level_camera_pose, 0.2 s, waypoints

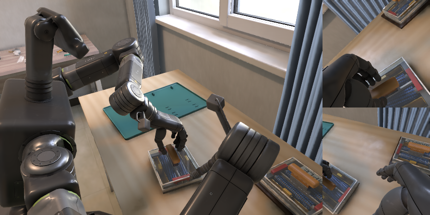R 84 435 413, -51 78 36, 80 28 52, 96, tips 15 -12 123, 21 106 124, 4 106 125, -13 107 122, -28 104 102. L -13 508 573, 1 100 -2, -96 0 -29, 31, tips 15 -22 124, 21 -68 125, 4 -68 125, -13 -68 122, -28 -66 110. Base. Camera 600, -5 53 85, 100 9 0
R521609353449578536580528552096t500500500i500500500m500500500r500500500l500500500 L497627393501600498404500471031t500500500i500500500m500500500r500500500l500500500 B500500500

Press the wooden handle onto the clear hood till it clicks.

L492626392500600500405500469032t500499500i500499500m500498500r500497500l501494500
